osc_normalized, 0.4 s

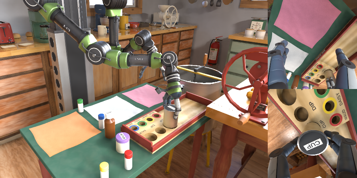R 679 85 106, 0 0 -100, -89 45 0, 62, tips 0 -40 145, 12 39 147, -12 39 146. L 413 241 163, 0 0 -100, 86 51 0, 126, tips 0 75 145, 12 -74 147, -12 -74 147. Base. Camera 1152 -595 582, -67 62 -41, 67 74 2

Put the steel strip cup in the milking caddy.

[0.001, -0.001, -0.048, 0.000, 0.000, 0.000, 0.26, 0.000, 0.000, 0.000, 0.000, 0.000, 0.000, 0.000, 0.000, 0.000, 0.000, 0.000, 0.000, 0.000, 0.000, 0.000, -1.00, 0.000, 0.000, 0.000, 0.000, 0.000, 0.000, 0.000, 0.000, 0.000, 0.000, 0.000, 0.000]
